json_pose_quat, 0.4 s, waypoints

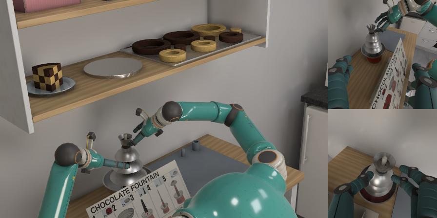R 542 -67 1192, 74 19 -65, 40 -90 18, 46, tips 0 -28 146, 12 45 147, -12 27 147. L 385 181 1254, 35 -75 -56, -91 -42 0, 126, tips 0 75 145, 12 -74 147, -12 -74 147. Base. Camera -709 924 2002, 67 -62 -40, -69 -72 -4
{"right": {"position": [0.542, -0.067, 1.192], "rotation": [0.002, -0.880, -0.225, -0.419], "gripper": 0.046, "thumb": [0.000, -0.028, 0.146], "index": [0.012, 0.045, 0.147], "middle": [-0.012, 0.027, 0.147]}, "left": {"position": [0.385, 0.181, 1.254], "rotation": [0.253, 0.743, -0.475, 0.398], "gripper": 0.126, "thumb": [0.000, 0.075, 0.145], "index": [0.012, -0.074, 0.147], "middle": [-0.012, -0.074, 0.147]}, "base": [0.000, 0.000, 0.000]}

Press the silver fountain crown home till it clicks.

{"right": {"position": [0.455, -0.098, 1.197], "rotation": [0.059, -0.904, -0.211, -0.367], "gripper": 0.104, "thumb": [0.000, -0.059, 0.146], "index": [0.012, 0.070, 0.147], "middle": [-0.012, 0.058, 0.147]}, "left": {"position": [0.385, 0.181, 1.253]}}
